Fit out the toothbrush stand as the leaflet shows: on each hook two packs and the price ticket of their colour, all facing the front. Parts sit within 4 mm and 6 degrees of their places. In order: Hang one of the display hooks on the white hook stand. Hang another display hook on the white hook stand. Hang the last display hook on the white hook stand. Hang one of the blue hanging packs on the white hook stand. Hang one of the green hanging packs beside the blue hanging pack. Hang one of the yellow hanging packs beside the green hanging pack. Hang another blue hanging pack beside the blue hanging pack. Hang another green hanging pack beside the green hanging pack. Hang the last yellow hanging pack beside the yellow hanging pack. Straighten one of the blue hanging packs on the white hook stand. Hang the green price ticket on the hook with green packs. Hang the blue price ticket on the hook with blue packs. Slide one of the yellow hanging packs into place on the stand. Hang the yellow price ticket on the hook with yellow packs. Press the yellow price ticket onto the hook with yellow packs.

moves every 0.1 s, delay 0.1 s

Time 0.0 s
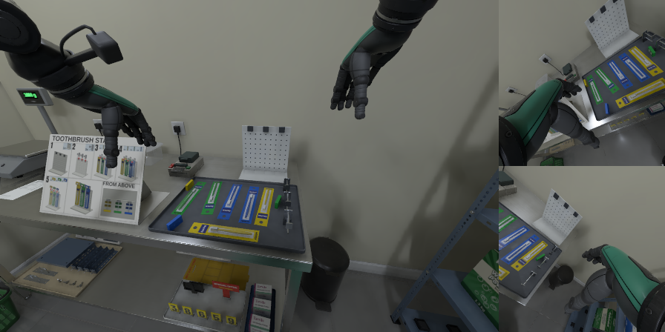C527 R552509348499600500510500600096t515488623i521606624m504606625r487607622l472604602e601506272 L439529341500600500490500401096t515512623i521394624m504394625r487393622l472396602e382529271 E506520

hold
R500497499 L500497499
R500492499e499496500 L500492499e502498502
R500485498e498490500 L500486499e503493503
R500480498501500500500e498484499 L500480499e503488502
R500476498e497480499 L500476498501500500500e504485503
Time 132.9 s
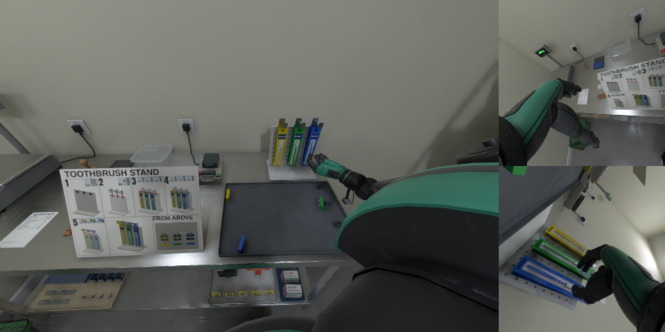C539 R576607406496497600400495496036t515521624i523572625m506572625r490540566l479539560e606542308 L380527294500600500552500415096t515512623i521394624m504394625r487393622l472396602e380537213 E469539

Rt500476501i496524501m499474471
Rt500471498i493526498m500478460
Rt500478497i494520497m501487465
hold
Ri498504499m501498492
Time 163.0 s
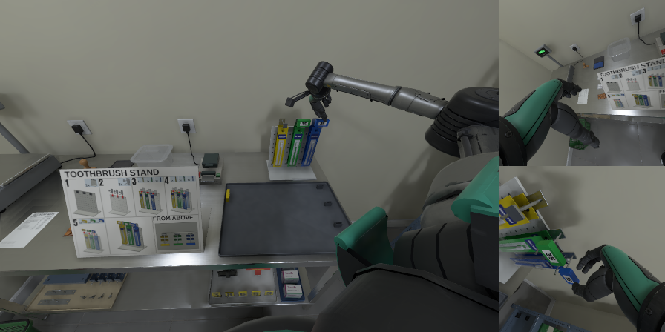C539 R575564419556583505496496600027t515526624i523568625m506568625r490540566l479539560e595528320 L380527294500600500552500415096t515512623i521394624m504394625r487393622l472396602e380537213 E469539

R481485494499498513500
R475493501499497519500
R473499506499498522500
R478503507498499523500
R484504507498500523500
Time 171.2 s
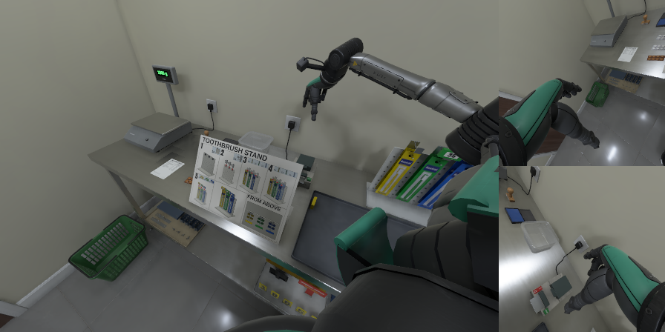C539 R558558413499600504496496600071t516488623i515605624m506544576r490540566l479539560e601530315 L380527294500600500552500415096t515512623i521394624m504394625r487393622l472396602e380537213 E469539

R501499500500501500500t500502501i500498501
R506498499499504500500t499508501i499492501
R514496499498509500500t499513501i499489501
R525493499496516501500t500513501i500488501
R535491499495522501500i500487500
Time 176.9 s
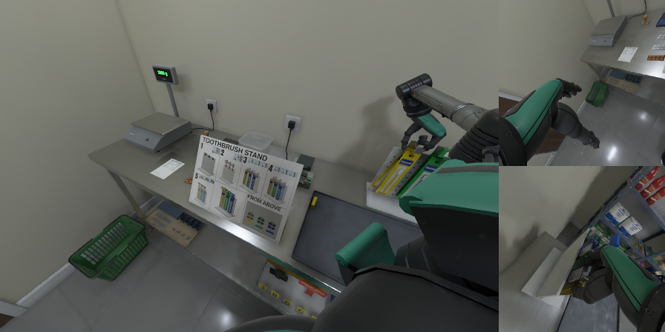C539 R649581384499600501588502452020t516521624i515569625m506544570r490540563l479539556e602534313 L380527294500600500552500415096t515512623i521394624m504394625r487393622l472396602e380537213 E469539

R499499497t500505499i500498500
R498500497i500498500m500500499r500501499
Ri500498500
Rt499505500i500497500r500501499
R501501499t499505499i500497499m500500499r500500498l500500499
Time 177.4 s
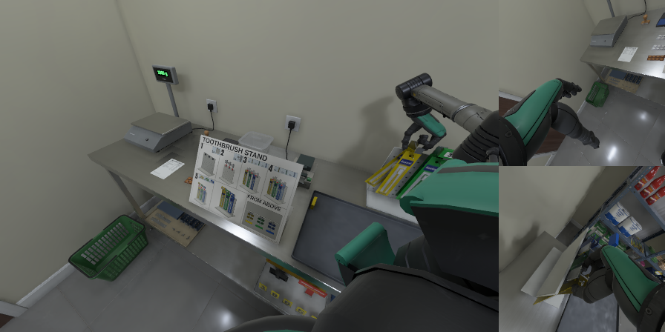C539 R648581383499600501588502452016t516523624i516566625m507544568r490541561l478540555e603534312 L380527294500600500552500415096t515512623i521394624m504394625r487393622l472396602e380537213 E469539

Rt499506499i500497499m500501498r500501498l500500498
Rt500507499i501497499m500500497r500501498l500501498
R501500499t500507499i500497500m500500497r499501498l500501498
Rt500505499i500499500m500500499l500500499
Rt499498500i499508501m500500502r500499503l501499502
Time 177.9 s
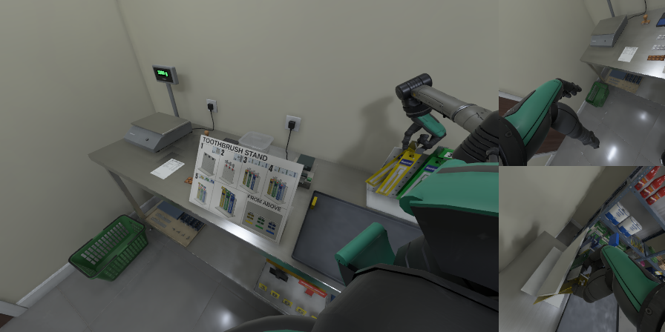C539 R648581383499600501588502453013t516525624i516563624m507544565r490542558l478541553e604534312 L380527294500600500552500415096t515512623i521394624m504394625r487393622l472396602e380537213 E469539

Rt499490500i499516501m500500505r500499504l500499504
Rt499487500i499518501m500498506r501497505l500499503
Rt500488500m500500507r500498504l501498503
Rt500494500r500499503l501499503
hold
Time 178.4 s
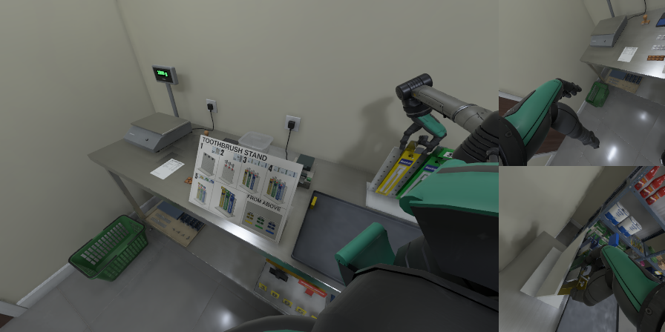C539 R648581383499600501588502452035t515512624i515581625m507543572r490539564l479539557e603534312 L380527294500600500552500415096t515512623i521394624m504394625r487393622l472396602e379537213 E469539

Rr500500502
Rr500501502l500500501
Rl500500501
hold
hold
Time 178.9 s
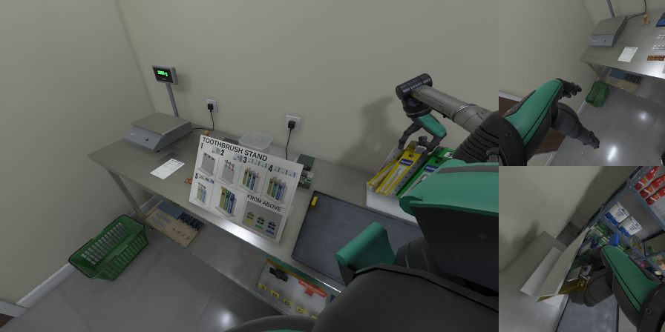C539 R648581383499600501588502452037t515511624i515582625m507544574r490540566l479539559e603534312 L380527294500600500552500415096t515512623i521394624m504394625r487393622l472396602e380537213 E469539

hold
hold
hold
hold
hold
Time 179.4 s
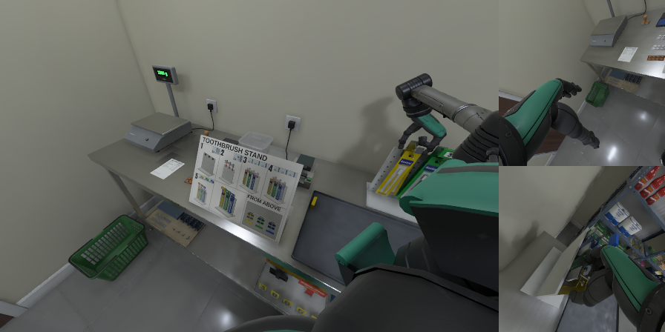C539 R648581383499600501588502452037t515511624i515582625m507544574r490541567l479539559e603534312 L380527294500600500552500415096t515512623i521394624m504394625r487393622l472396602e380537213 E469539

hold
hold
hold
hold
hold
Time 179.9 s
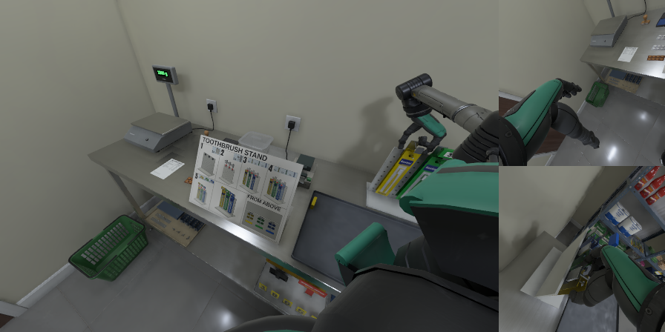C539 R648581383499600501588502452037t515511624i515582625m507544574r490541567l479539559e603534312 L380527294500600500552500415096t515512623i521394624m504394625r487393622l472396602e380537213 E469539

hold
hold
hold
hold
hold
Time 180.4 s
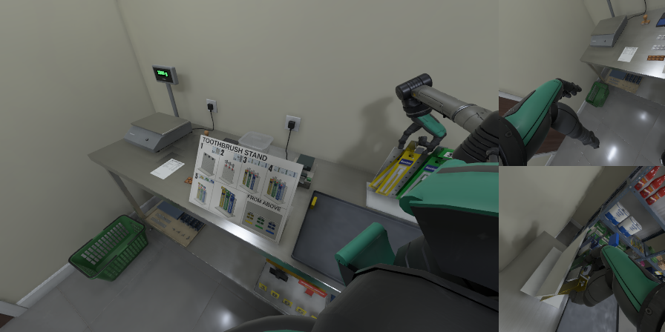C539 R648581383499600501588502452037t515511624i515582625m507544574r490541567l479539559e603534312 L380527294500600500552500415096t515512623i521394624m504394625r487393622l472396602e380537213 E469539

hold
hold
hold
hold
hold
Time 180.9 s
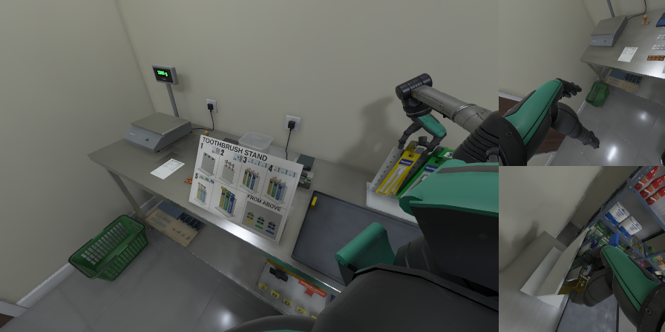C539 R648581383499600501588502452037t515511624i515582625m507544574r490541567l479539559e603534312 L380527294500600500552500415096t515512623i521394624m504394625r487393622l472396602e380537213 E469539

hold
hold
hold
hold
hold
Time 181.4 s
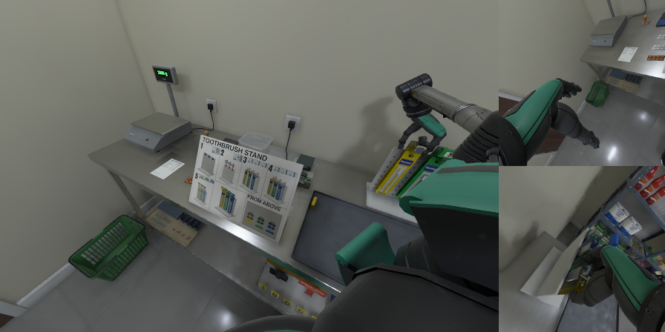C539 R648581383499600501588502452037t515511624i515582625m507544574r490541567l479539559e603534312 L380527294500600500552500415096t515512623i521394624m504394625r487393622l472396602e380537213 E469539

hold
hold
hold
hold
hold
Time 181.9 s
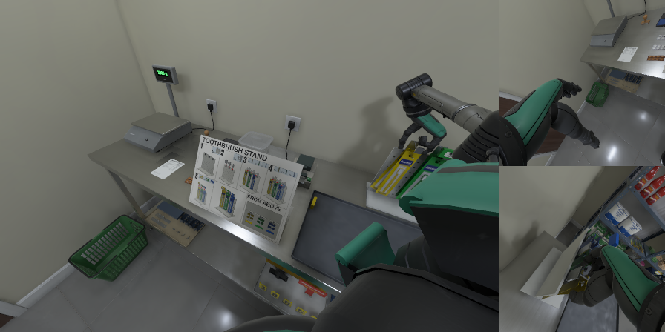C539 R648581383499600501588502452037t515511624i515582625m507544574r490541567l479539559e603534312 L380527294500600500552500415096t515512623i521394624m504394625r487393622l472396602e380537213 E469539

hold
hold
hold
hold
hold
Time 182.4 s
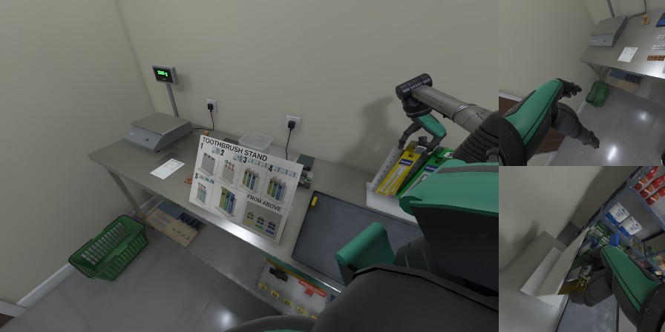C539 R648581383499600501588502452037t515511624i515582625m507544574r490541567l479539559e603534312 L380527294500600500552500415096t515512623i521394624m504394625r487393622l472396602e380537213 E469539

hold
hold
hold
hold
hold
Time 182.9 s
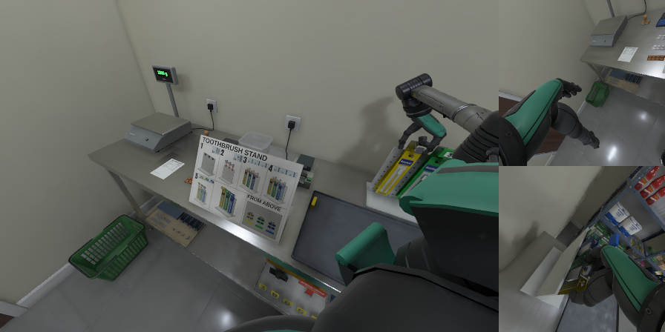C539 R648581383499600501588502452037t515511624i515582625m507544574r490541567l479539559e603534312 L380527294500600500552500415096t515512623i521394624m504394625r487393622l472396602e380537213 E469539

hold
hold
hold
hold
hold
